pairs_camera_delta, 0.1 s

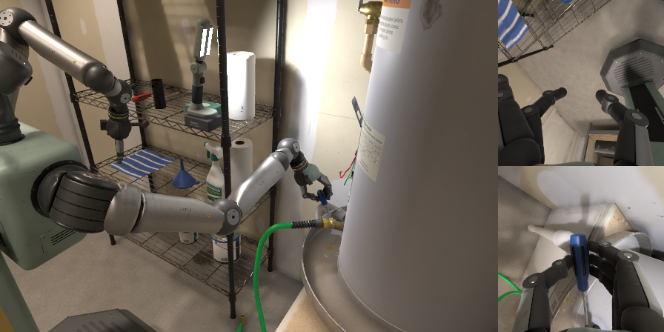R 268 109 1196, 57 71 41, 82 -52 -24, 18, tips 0 -19 144, 23 16 146, 0 17 146, -23 17 146. L -447 -45 1104, -25 74 62, 35 67 -66, 45, tips 0 33 145, 23 -103 129, 0 -30 146, -23 -101 131. Camera 1355, 0 -88 -48

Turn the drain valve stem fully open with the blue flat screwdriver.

R: position x=-1 y=+1 z=-1 rotation rx=+0.0 ry=+3.4 rz=-8.3 grip=-15 thumb thumb_x=+0 thumb_y=+29 thumb_z=-15 index index_x=+0 index_y=-15 index_z=-6 middle middle_x=+0 middle_y=-16 middle_z=-6 ring ring_x=+0 ring_y=-17 ring_z=-6 | L: position x=+0 y=+0 z=+0 rotation rx=+0.0 ry=+0.0 rz=+0.0 grip=+1 thumb thumb_x=+0 thumb_y=+0 thumb_z=+0 index index_x=+0 index_y=+0 index_z=+1 middle middle_x=+0 middle_y=+0 middle_z=+0 ring ring_x=+0 ring_y=-3 ring_z=-2
